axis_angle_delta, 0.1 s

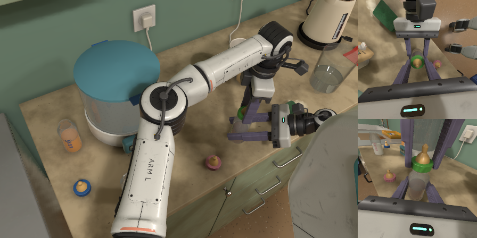R 587 111 45, -3 91 -41, 100 3 0, 52. L 588 90 133, 0 0 -100, -98 -17 0, 45. Camera 15 193 809, 59 9 -80, 23 -97 6

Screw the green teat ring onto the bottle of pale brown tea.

right position: 0.0 0.0 0.0; rotation: -0.39 -0.67 0.63 0.1; gripper: 4.2
left position: 0.0 0.0 -0.3; rotation: 0.15 -0.32 -0.94 0.1; gripper: 3.5
